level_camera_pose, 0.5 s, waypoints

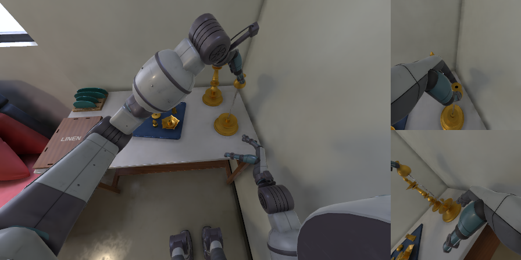R 201 560 290, -66 35 66, 73 8 68, 119, tips 21 -14 152, 30 130 154, 6 130 155. L 184 312 480, 57 82 -2, -4 0 -100, 8, tips 21 -38 153, 23 -78 155, 9 -56 79. Camera 650, 0 82 57, 100 0 0
R550640323434535566573508568119t500500500i500500500m500500500 L546578370557582498496500400008t500500500i500500500m500500500

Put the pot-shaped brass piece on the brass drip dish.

L546619370557582497496500400000t502487497i502514496
